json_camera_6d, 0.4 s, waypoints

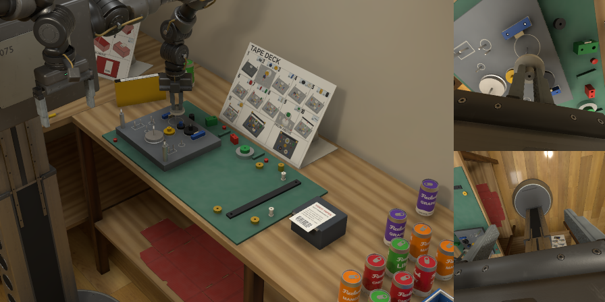R -359 -90 1534, 0 82 57, -72 40 -57, 110. L -174 -157 2367, 0 82 57, 100 1 -1, 15. Base. Camera 1335, 0 -82 -57
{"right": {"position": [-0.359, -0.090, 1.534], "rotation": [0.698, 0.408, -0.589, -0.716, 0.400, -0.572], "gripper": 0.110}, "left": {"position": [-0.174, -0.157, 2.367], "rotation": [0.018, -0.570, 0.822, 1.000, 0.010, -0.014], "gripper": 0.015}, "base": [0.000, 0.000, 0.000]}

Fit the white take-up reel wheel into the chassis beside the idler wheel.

{"right": {"position": [-0.359, -0.090, 1.534], "rotation": [0.698, 0.408, -0.589, -0.716, 0.400, -0.572], "gripper": 0.110}, "left": {"position": [-0.183, -0.157, 2.390], "rotation": [0.016, -0.572, 0.820, 1.000, 0.007, -0.015], "gripper": 0.000}, "base": [0.000, 0.000, 0.000]}
